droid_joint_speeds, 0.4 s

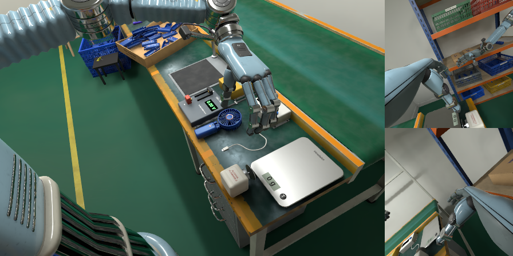R joints -25 60 -7 108 57 13 78, 434 -349 188, 49 85 -22, 86 -50 -4, 108, tips 16 23 126, 25 155 127, 7 155 127, -11 156 122, -28 156 103. L joints 91 30 -94 41 -15 72 109, 568 -52 299, -31 -11 -94, -3 99 -10, 99, tips 16 -31 129, 25 -147 127, 6 -147 127, -11 -148 122, -28 -151 106. Torso joints 441. Camera 381 -378 689, 16 65 -74, 89 -41 -18

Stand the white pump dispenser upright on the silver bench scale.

[-0.02, 0.01, 0.03, 0.03, 0.01, 0.03, -0.01, 0.00, 0.000, 0.000, 0.000, 0.000, 0.000, 0.000, 0.000, 0.000, 0.000, 0.000, 0.000, 0.000, 0.000, 0.000, 0.000, 0.04, 0.10, 0.04, 0.18, -0.06, -0.09, 0.05, 0.08, 0.000, 0.000, 0.000, 0.000, 0.000, 0.000, 0.000, 0.000, 0.000, 0.000, 0.000, 0.000, 0.000, 0.000, 0.000, -0.085]
